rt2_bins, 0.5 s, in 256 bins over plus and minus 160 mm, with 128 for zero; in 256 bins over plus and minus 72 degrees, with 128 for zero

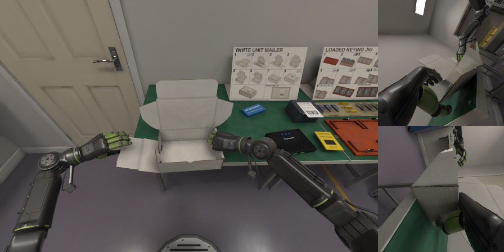R 512 -119 33, 70 13 -70, -4 99 14, 5, tips 13 35 124, 21 53 125, 4 56 125, -13 58 122, -28 60 109. L 458 268 76, 55 -60 -58, -4 68 -74, 68, tips 15 -6 124, 21 -88 125, 4 -88 125, -12 -89 122, -27 -89 109. Base. Head 0 47. Camera 98 1 585, 68 0 -73, 0 -100 0

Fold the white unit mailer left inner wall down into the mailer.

0 128 128 128 128 128 128 255 128 128 128 128 128 128 128 128 128 128 128 128 128 128 128 132 71 152 119 128 128 43 128 131 128 128 125 128 128 125 128 128 125 128 128 125 127 128 128 128 128 128
